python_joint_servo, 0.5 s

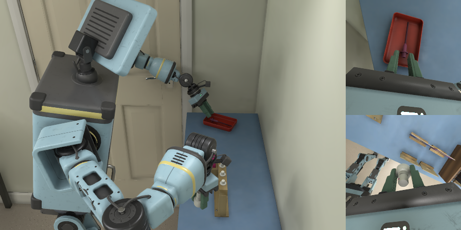R joints 112 65 -92 122 97 -94 -155, 378 -300 1080, -1 0 -100, 54 -84 0, 32. L joints 73 74 -84 87 -72 31 -37, 519 457 897, 54 -35 -77, -54 -84 0, 23. Torso joints 496. Base. Camera 278 -1108 1931, 3 83 -55, 100 -5 -3
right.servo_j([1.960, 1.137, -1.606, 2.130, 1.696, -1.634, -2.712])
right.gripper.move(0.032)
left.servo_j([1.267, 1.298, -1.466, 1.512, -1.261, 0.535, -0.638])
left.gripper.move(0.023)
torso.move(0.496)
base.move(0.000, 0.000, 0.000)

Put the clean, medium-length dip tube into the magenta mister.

right.gripper.move(0.000)
left.servo_j([1.462, 1.310, -1.428, 1.769, -1.594, 0.807, -0.154])
